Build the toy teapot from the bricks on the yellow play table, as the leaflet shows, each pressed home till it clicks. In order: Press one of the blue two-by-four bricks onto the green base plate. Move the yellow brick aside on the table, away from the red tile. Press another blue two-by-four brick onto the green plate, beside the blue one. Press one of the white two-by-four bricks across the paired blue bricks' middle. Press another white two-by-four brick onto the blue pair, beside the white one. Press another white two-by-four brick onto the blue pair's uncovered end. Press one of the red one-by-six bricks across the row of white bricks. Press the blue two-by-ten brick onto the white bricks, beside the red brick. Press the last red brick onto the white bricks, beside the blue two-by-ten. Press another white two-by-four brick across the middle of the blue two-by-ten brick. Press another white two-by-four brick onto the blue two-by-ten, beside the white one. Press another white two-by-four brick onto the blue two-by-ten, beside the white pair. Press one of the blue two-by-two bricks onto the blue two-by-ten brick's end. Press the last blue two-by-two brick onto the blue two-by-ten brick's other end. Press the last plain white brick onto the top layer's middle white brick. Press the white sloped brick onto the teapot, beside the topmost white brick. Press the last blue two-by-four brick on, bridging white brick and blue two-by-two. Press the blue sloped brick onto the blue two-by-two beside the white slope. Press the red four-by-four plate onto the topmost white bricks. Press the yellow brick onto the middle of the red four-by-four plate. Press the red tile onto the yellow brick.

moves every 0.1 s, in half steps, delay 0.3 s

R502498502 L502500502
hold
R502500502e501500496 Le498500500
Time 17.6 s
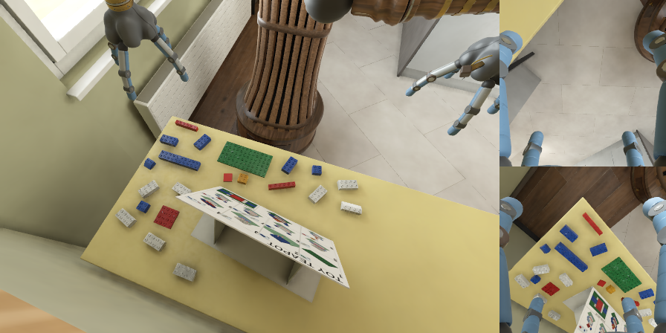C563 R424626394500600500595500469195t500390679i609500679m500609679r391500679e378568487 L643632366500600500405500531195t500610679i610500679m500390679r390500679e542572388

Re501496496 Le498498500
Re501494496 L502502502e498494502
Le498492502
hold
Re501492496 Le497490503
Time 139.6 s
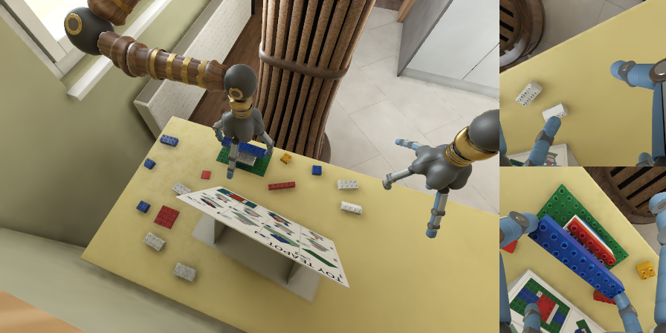C563 R493676357500600500593500464152t500413679i616500677m500585679r377500675e396598395 L619668316500600500600500500106t500562679i646500658m500437679r354500657e694532347

R496524501
R499524502499500498500
R499518504
R499510504
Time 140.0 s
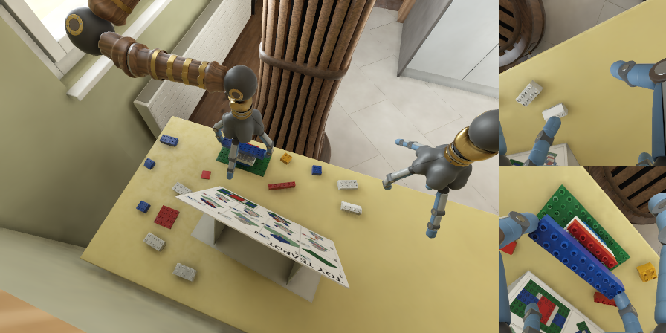C563 R493678357500600500593500464152t500413679i616500677m500585679r377500675e396598395 L619669316500600500600500500106t500562679i646500658m500437679r354500657e694532347

R501504502
R502502499
hold
R501500504
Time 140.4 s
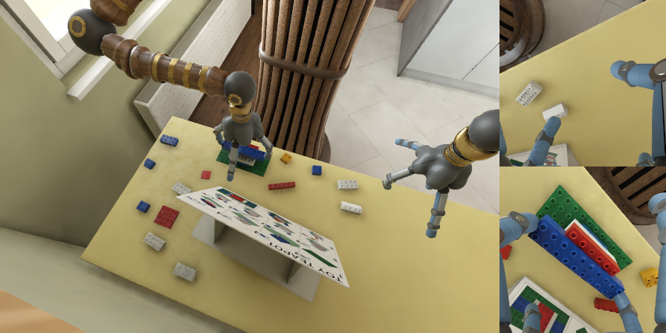C563 R493682357500600500593500464152t500413679i616500677m500585679r377500675e397600397 L619668316500600500600500500106t500562679i646500658m500437679r354500657e694532347

R500500506
R498500507
R495500505
R494500502
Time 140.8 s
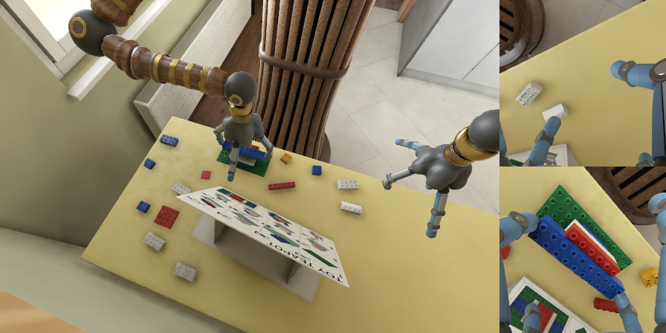C563 R493682357500600500593500464152t500413679i616500677m500585679r377500675e397600396 L619669316500600500600500500106t500562679i646500658m500437679r354500657e694532347

R493500498
R498502499
R502506501
R502516501
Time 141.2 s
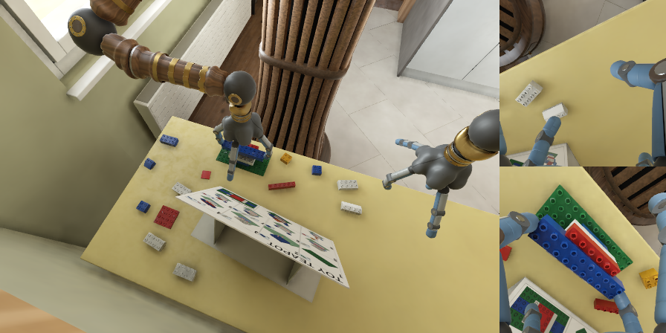C563 R492682358500600499593500464152t500413679i616500677m500585679r377500675e396600397 L619668316500600500600500500106t500562679i646500658m500437679r354500657e694532347

R502526501
R501530502
R501532502
hold
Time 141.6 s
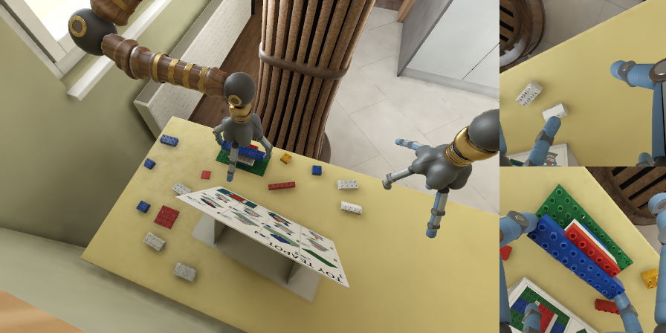C563 R492683357500600499593500464152t500412679i616500677m500584679r377500675e397600397 L619668316500600500600500500106t500562679i646500658m500437679r354500657e694532347

R499518502
R499506502
R499494502
R499494502
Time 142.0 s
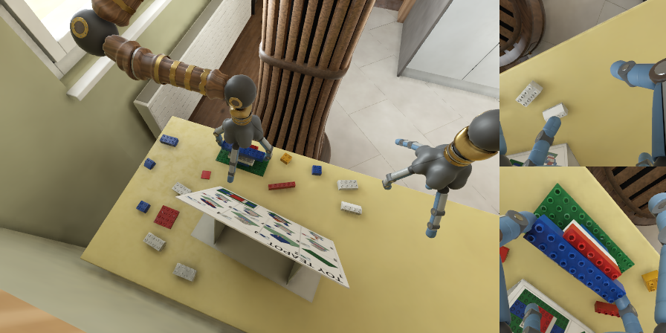C563 R493684357500600499593500464152t500411678i616500677m500583678r377500675e397600397 L619669316500600500600500500106t500562679i646500658m500437679r354500657e694533347

hold
R501496504
hold
hold
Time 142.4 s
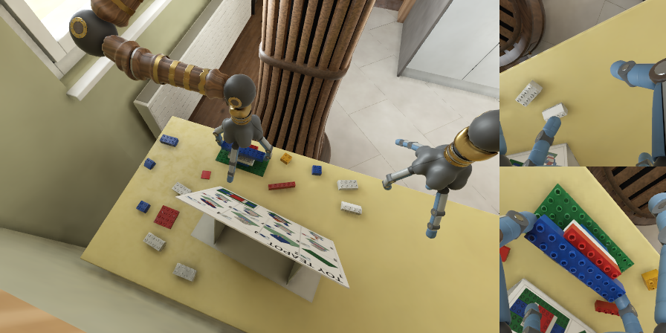C563 R492684357500600500593500464152t500412679i616500677m500584679r377500675e397600397 L619669315500600500600500500106t500562679i646500658m500437679r354500657e694532347

hold
hold
R497498503
hold
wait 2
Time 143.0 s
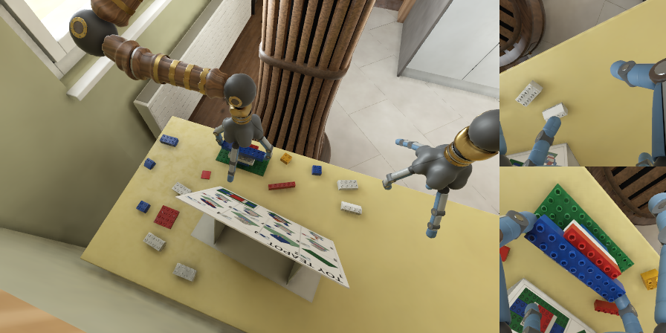C563 R493684357500600499593499464152t500412679i616500677m500584679r377500675e397600397 L619668316500600500600500500106t500562679i646500658m500437679r354500657e694532347

Rt500520500m500473499r497500498
R500496500t500501500m500500501r499500500
Rt500499500m500501500
R499496502t500498500m500501500
Rm500501500
R499494502t500498501i502500499m500502500
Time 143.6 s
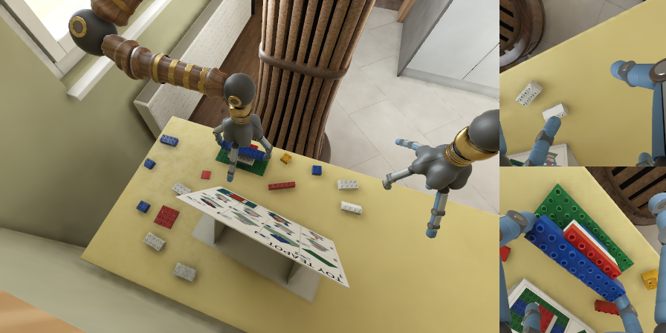C563 R492683357500600499593499464154t500411679i616500677m500585679r378500676e397600397 L619668316500600500600500500106t500562679i646500658m500437679r354500657e694532347

R499486502t500496501i506500497m500505500r496500498
R499480502t500497500
R501478502i513500493m500506500r490500493
R501480502i516500491r492500495
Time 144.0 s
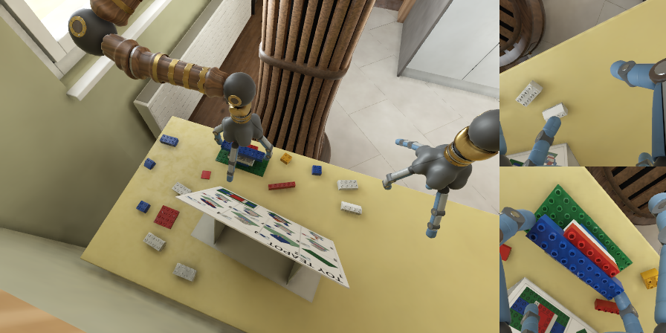C563 R492682357500600499593499464159t500408679i616500677m500587679r377500675e396600397 L619668316500600500600500500106t500562679i646500658m500437679r354500657e694532347

R499488502t500501500i516500490r486500489
Ri515500489r489500492
Ri511500491r491500493
Ri508500493r491500493
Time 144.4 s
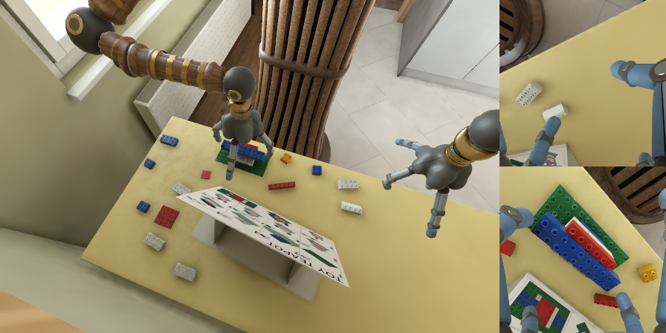C563 R492678357500600499593499464168t500405679i628500671m500593679r371500671e396598396 L619668316500600500600500500106t500562679i646500658m500437679r354500657e694532347

hold
Ri503500498m500498500
R499500502t500506500m500492500r498500498
R497500505502500501500t500511500m500489500
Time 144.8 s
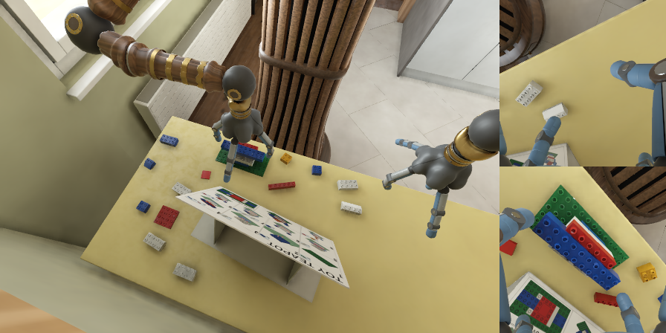C563 R492678357500600499593500464168t500406679i643500660m500594679r358500662e396598396 L619668316500600500600500500106t500562679i646500658m500437679r354500657e694532347

Rt500511500m500489500
R497500503500500500500t500508500m500489500
Rt500504500m500489500
Rt500504500m500489500
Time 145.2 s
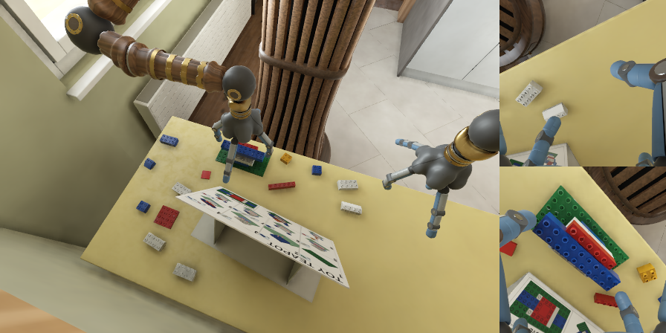C563 R492678358500600500593500464156t500412679i647500657m500587679r355500658e396598396 L619668316500600500600500500106t500562679i646500658m500437679r354500657e694532347

Rt500506500m500488500
Rt500508500m500488500
Rt500508500m500488500
R501500502t500508500m500488500
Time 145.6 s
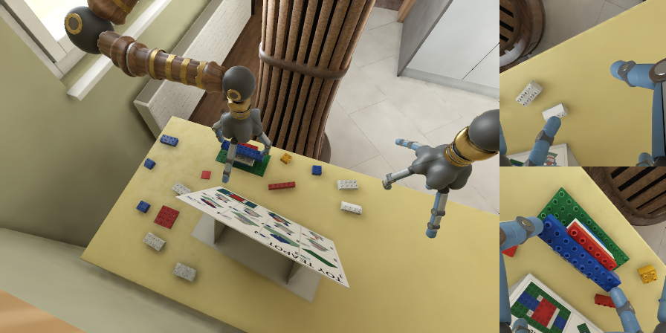C563 R492678358500600500593500464135t500420679i646500657m500575679r354500658e396598396 L619668316500600500600500500106t500562679i646500658m500437679r354500657e694532347

Rt500511500m500488500
Rt500512500m500488500
R499500502t500512500m500501500
Rt500512500
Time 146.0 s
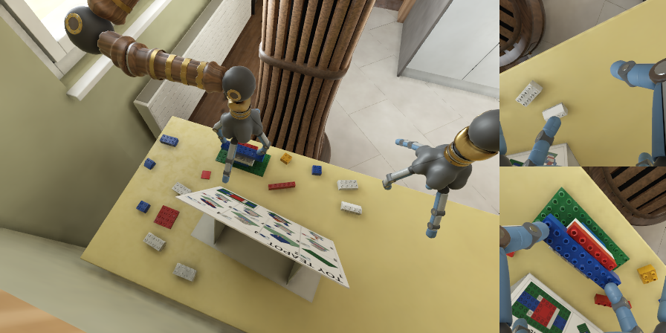C563 R492678358500600500593500464112t500429679i646500657m500561679r354500658e396598396 L619668316500600500600500500106t500562679i646500658m500437679r354500657e694532347

Rt500512500
R498500501t500512500
Rt500512500
R499500502t500509500
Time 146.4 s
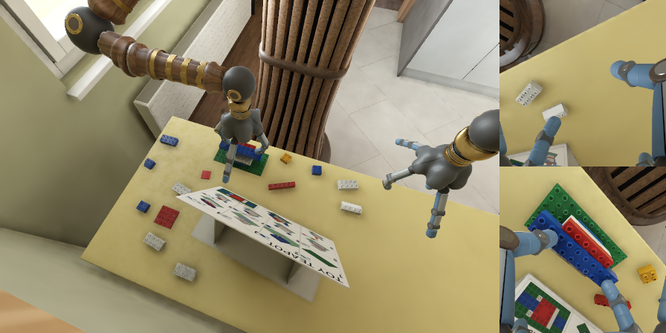C563 R492678358500600500593500464093t500444679i646500657m500556679r354500658e396598396 L619668316500600500600500500106t500562679i646500658m500437679r354500657e694532347

Rt500503498i498500501m500490498r502500501
R501502502i497500502m500490498r504500503
Ri497500502r505500504
Ri496500504
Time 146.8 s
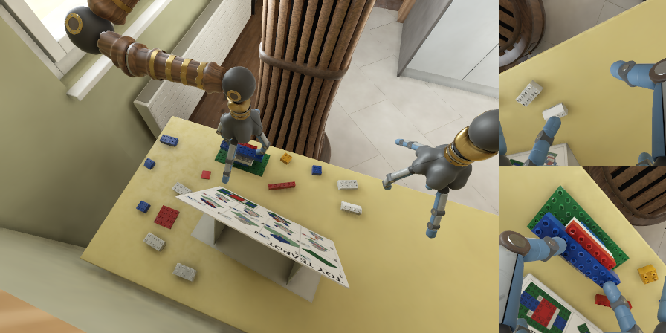C563 R492678358500600500593500464082t500457679i646500657m500559679r354500658e396598396 L619668316500600500600500500106t500562679i646500658m500437679r354500657e694532347

R499502502r503500503
R499504502i496500504r502500502
R499512502i499500500r502500502
R499520502t500501500m500497500r502500502
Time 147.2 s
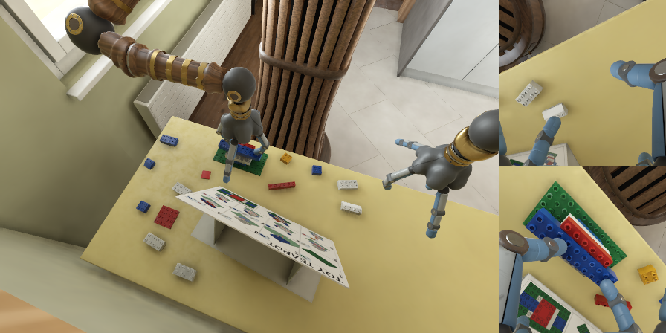C563 R492678358500600500593500464074t500458677i643500660m500551678r359500661e396598396 L619669316500600500600500500106t500562679i646500658m500437679r354500657e694532347

R497522505t500502500i501500499m500497500r502500502
R497528505t500503500m500495500r502500501
R499528502i503500497m500494499r499500499
R499520502t500504499m500492499
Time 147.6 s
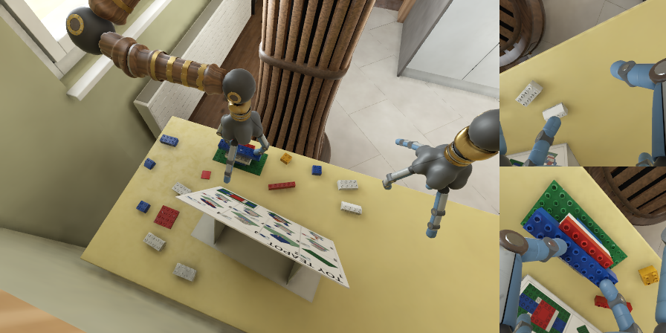C563 R492680358500600500593500464073t500458677i638500665m500550677r361500663e396599397 L619668316500600500600500500106t500562679i646500658m500437679r354500657e694532347

R497506503
R497492503t500506499i503500497m500490499r497500497
R497490505t500505499i504500497m500489498
Rt500506498i504500497m500489497r498500498
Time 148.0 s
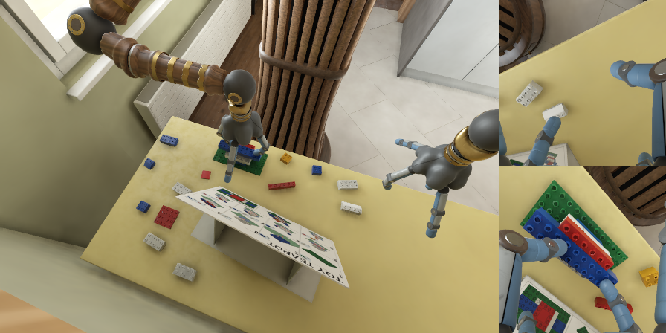C563 R492680358500600500593500464072t500458676i636500666m500550676r365500666e396599396 L619669316500600500600500500106t500562679i646500658m500437679r354500657e694533347

Rt500507497m500489496
Rt500508497m500488496r496500497
R500498500t500509497i502500499m500487496
Ri502500498r495500496
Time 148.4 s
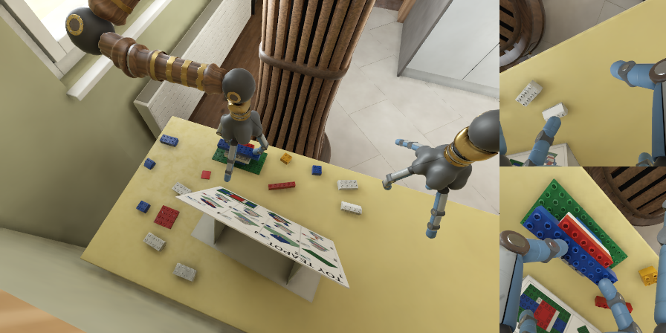C563 R492679358500600500593500464069t500459677i635500667m500548677r367500668e396599397 L619668316500600500600500500106t500562679i646500658m500437679r354500657e694532347

Rt500501499i503500497m500494498r495500496
R499496502t500487501i507500494m500507501r491500492
Rt500477502i509500493m500517502r491500493
Rt500477502m500519502
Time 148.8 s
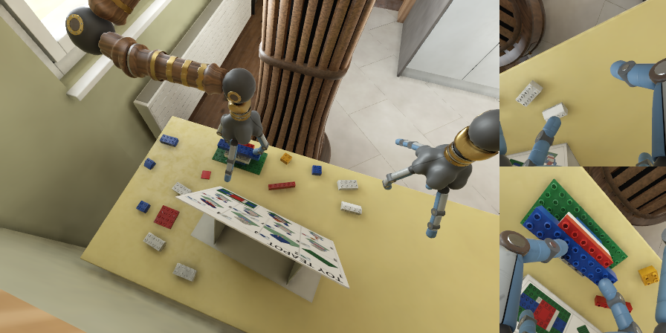C563 R492679358500600500593500464069t500459677i636500666m500548677r366500668e396599397 L619668316500600500600500500106t500562679i646500658m500437679r354500657e694532347

Ri504500496
Rm500508500r495500496
Ri501500499m500503500r496500496
Rm500501500
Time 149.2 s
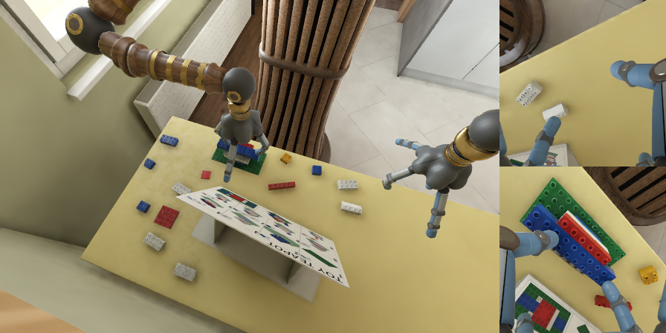C563 R492679358500600500593500464100t500440679i645500659m500559678r360500663e396598396 L619668316500600500600500500106t500562679i646500658m500437679r354500657e694532347

Rr496500496
hold
R499498502
R501496502
R504486499
